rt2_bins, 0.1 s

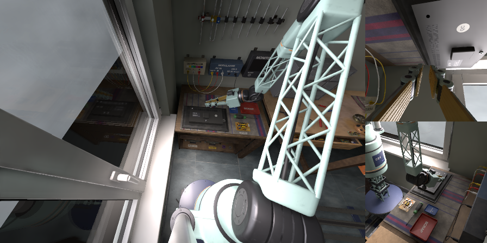R 734 67 119, 16 81 -57, -96 25 9, 18. Camera 49 216 882, 54 5 -84, 9 -100 0

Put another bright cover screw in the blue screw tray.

0 124 146 127 136 124 118 229
